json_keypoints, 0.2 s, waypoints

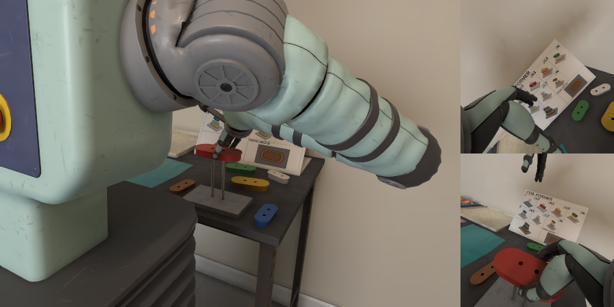R 417 -48 153, 4 50 -87, 100 -1 4, 49, tips 13 9 104, 18 71 105, 4 69 105. L 558 52 313, 0 0 -100, -100 0 0, 81, tips 13 10 103, 18 -89 104, 3 -90 105. Base. Camera -226 -373 407, 85 40 -34, 44 -90 3
{"right": {"points": [411.7, -107.6, 257.0, 382.0, -47.6, 151.6, 451.1, -48.2, 154.5], "thumb": [13.3, 8.6, 104.3], "index": [17.7, 71.1, 105.3], "middle": [3.7, 69.4, 105.0]}, "left": {"points": [558.7, 51.5, 433.4, 508.2, 51.7, 313.5, 608.8, 51.7, 313.3], "thumb": [12.7, 10.3, 103.3], "index": [17.8, -89.0, 104.3], "middle": [3.5, -89.5, 105.3]}, "base": [0.0, 0.0, 0.000]}

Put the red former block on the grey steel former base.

{"right": {"points": [412.5, -107.2, 254.1, 390.5, -48.1, 148.4, 444.8, -49.1, 150.5], "thumb": [14.4, 25.5, 102.3], "index": [17.7, 60.6, 104.5], "middle": [3.6, 62.0, 103.9]}, "left": {"points": [558.5, 51.7, 433.4, 508.0, 51.8, 313.5, 608.6, 51.9, 313.4]}}
